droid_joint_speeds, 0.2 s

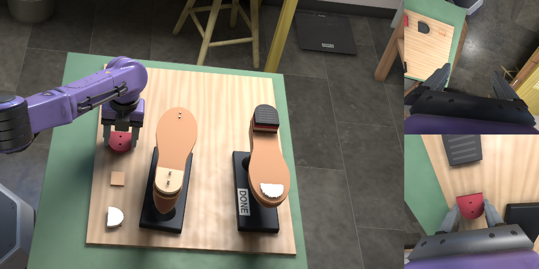R joints 136 45 43 109 93 85 -61, 478 -221 31, 0 0 -100, 99 -13 0, 53. L joints 143 1 23 32 46 -149 73, 556 188 354, 0 0 -100, 0 100 0, 94. Torso joints 652. Base. Camera 324 -1273 1250, 21 64 -74, 98 -16 14

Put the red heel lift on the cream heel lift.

[0.05, 0.00, 0.01, -0.01, 0.02, 0.06, -0.04, 0.56, 0.00, 0.00, 0.00, 0.01, 0.00, 0.01, 0.00, 0.00, 0.000, 0.000, 0.000, 0.00]
